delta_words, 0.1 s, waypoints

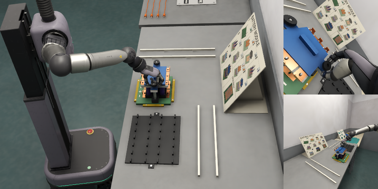R -54 1141 1335, -1 100 0, 100 1 -3, 34, tips 13 16 105, 20 62 105, 5 62 105, -8 34 54. Base. Camera 1263, -6 67 74, 100 9 0

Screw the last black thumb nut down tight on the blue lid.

R right 1 up 1 ccw 36 close 1t500500500i501500500m501500500r500500501
